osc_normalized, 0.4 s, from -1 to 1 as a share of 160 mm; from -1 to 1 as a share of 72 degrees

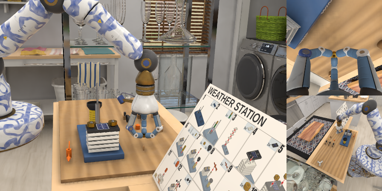R 552 -193 924, 0 0 -100, 96 28 0, 11, tips 0 -14 132, 11 7 132, -11 6 132. Base. Camera 281 -1132 1336, 26 93 -27, 96 -26 3

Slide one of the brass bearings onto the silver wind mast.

[-0.340, 0.148, 0.572, 0.000, 0.000, 0.000, 1.00, 0.000, 0.000, 0.000, 0.000, 0.000, 0.000, 0.000, 0.000, 0.000, 0.000, 0.000, 0.000]
